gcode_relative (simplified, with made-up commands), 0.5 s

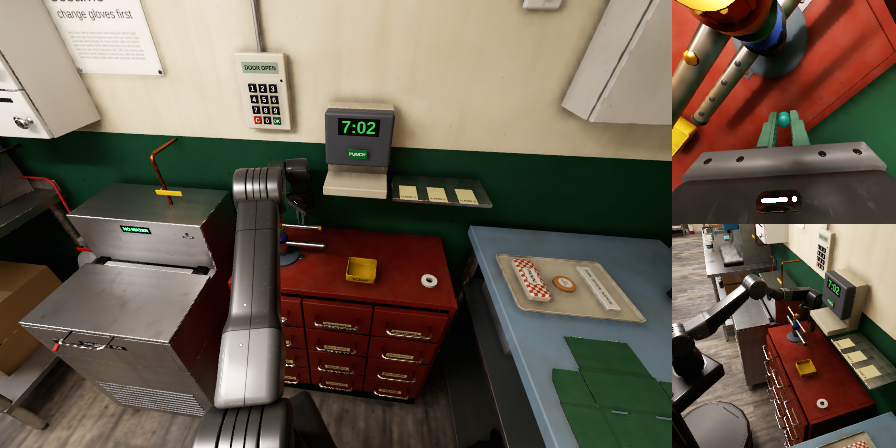R 705 -375 88, -1 1 -100, 98 19 0, 17. Base. Camera -93 -46 756, 68 -40 -62, -51 -86 0

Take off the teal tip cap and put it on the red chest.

G91 G1 X3.4 Y-10.2 Z-66.3 A-0.1 B-0.3 C-9.0 S0.0
